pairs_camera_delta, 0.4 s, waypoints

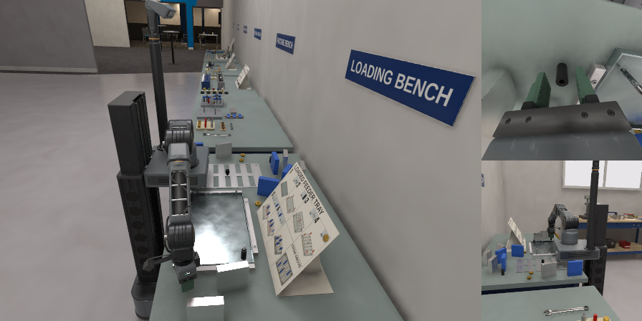R -176 379 830, -4 88 47, -43 -44 79, 44. Base. Camera 779, 4 -88 -47

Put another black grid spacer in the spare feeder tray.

position x=+0 y=+13 z=+8 rotation rx=+0.1 ry=+0.0 rz=+0.0 grip=-43 | base forward=+0 left=+0 turn_left=+0.0
